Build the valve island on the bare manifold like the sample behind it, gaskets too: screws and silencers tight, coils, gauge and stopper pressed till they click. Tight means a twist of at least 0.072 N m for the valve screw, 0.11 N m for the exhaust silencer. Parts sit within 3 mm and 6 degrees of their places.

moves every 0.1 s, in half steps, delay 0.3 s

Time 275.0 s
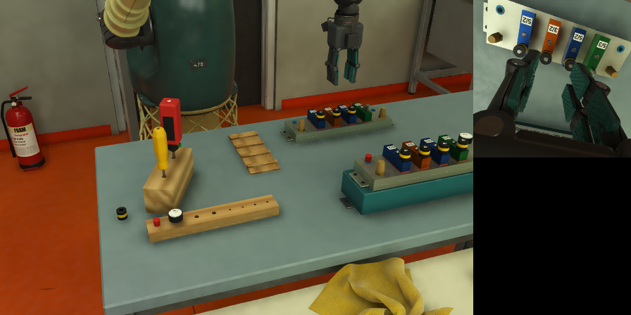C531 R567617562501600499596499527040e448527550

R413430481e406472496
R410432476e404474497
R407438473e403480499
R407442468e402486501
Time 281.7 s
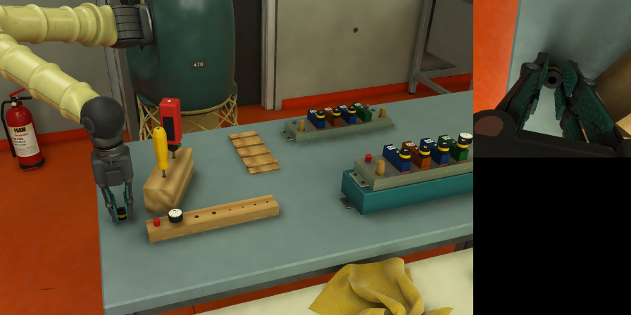C531 R430659464501600500596500527019e336572536

R502390501
R505388498
R521394496
R544404492
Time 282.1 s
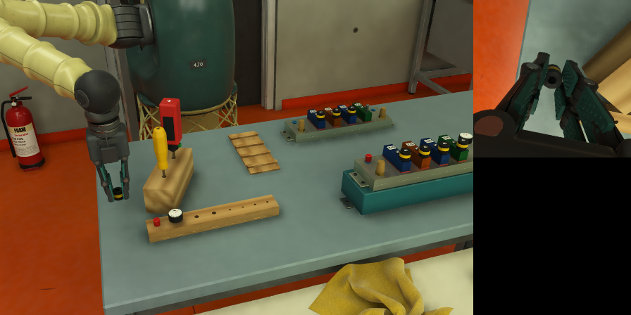C531 R430640464501600499596499527019e335565539

R575428490
R598452488
R610470491
R613480494
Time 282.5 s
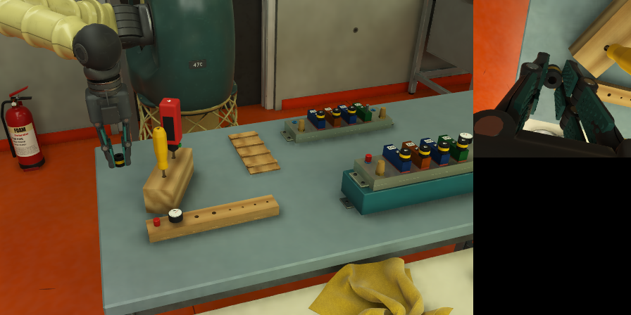C531 R439620463501600500596499527019e344556538

R612488501
R615492504
R615496508
R613498514
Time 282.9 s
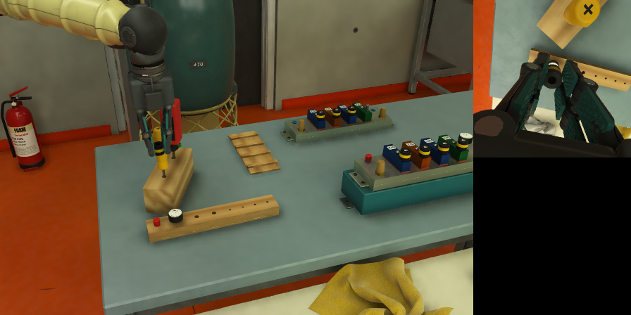C531 R462615462500600500596500527019e363552531

R613500520
R613502525
R609504530
R609506536
